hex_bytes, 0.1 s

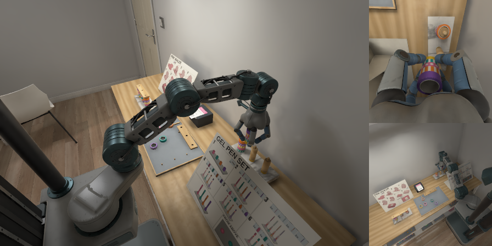R 255 575 571, 0 100 0, 95 0 -31, 36, tips 0 -28 156, 27 0 156, 0 27 156, -27 0 156. Base. Camera 757, -3 64 77, 100 5 0

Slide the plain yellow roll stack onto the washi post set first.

7919018207F080F80CDDF800800800800800800800800800800800800800800800
